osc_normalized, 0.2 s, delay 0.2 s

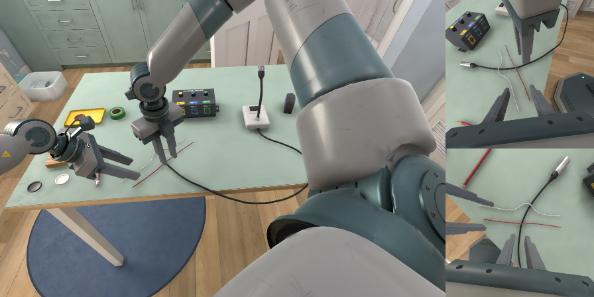R 548 -254 863, 0 0 -100, 3 -100 0, 26. L 596 -152 856, -11 -55 -83, -98 19 0, 55. Camera 112 -57 1398, 48 -47 -74, -70 -71 0

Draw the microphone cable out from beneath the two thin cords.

[-0.003, 0.004, -0.120, 0.000, 0.000, 0.000, 0.63, 0.002, -0.002, -0.091, 0.000, 0.000, 0.000, 0.48]
